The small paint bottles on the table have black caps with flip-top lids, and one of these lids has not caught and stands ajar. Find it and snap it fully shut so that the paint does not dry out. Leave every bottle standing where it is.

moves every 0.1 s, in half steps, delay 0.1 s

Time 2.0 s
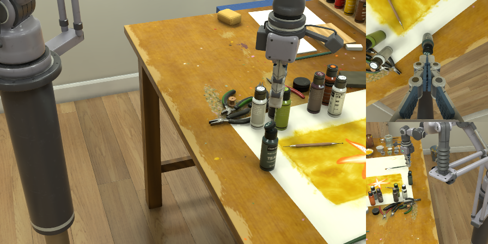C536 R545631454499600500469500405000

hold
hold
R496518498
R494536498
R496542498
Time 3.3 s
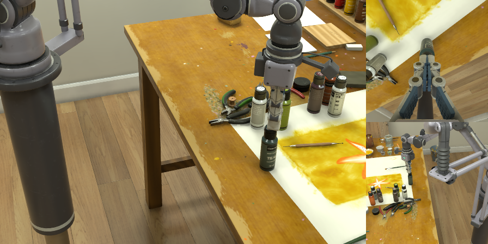C536 R545644453500600500469500405000

hold
R500494500
R498474500
R494448502
R488430504500500500540
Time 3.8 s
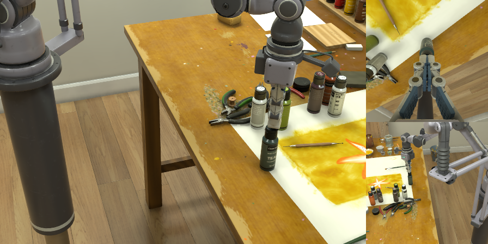C536 R545642453500600500469500405000

R478426508500500500540
R470432510500500500540
R468446510500500500540
R474464508500500500540
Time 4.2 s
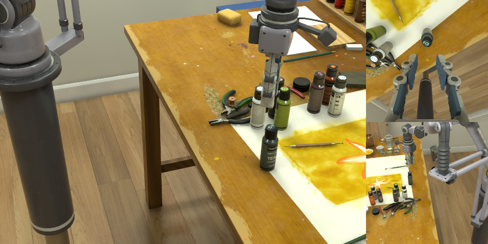C536 R540626455500600500469500405041

R486482504500500500540
R496494502500500500529
hold
hold
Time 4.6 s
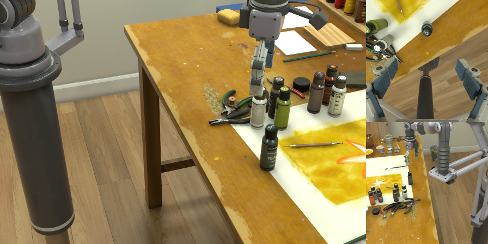C536 R537621456500600500469500405103

R500502500
hold
hold
hold
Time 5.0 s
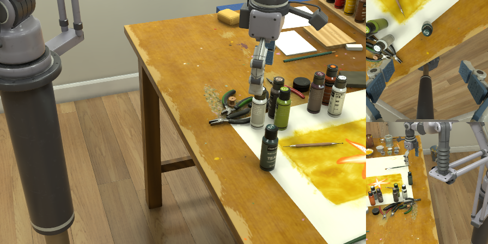C536 R537622456500600500469500405106

hold
hold
hold
hold
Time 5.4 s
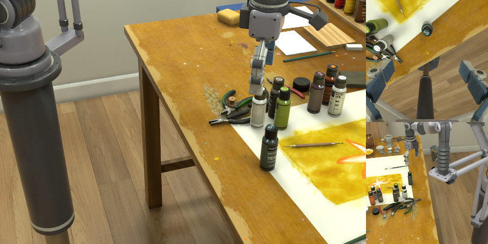C536 R537622456500600500469500405106

hold
hold
hold
hold
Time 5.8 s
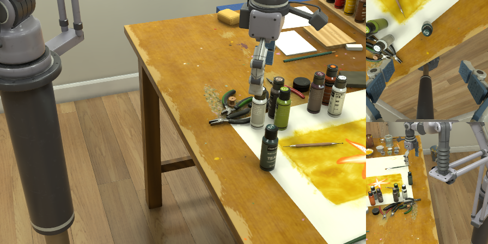C536 R537622456500600500469500405106

done
